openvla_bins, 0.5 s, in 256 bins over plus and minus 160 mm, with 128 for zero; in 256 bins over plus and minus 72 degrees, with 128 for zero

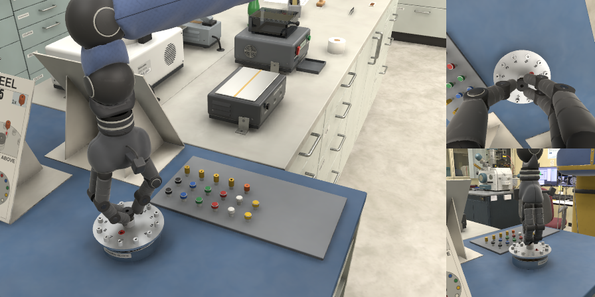R -180 113 876, 0 84 55, -85 29 -44, 11, tips 0 -18 176, 15 15 177, -15 16 177. Base. Camera 659, 0 -84 -55

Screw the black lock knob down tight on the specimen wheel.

127 128 127 128 190 168 1 128 128 128 128 128 128 128 128 128 128 128 128
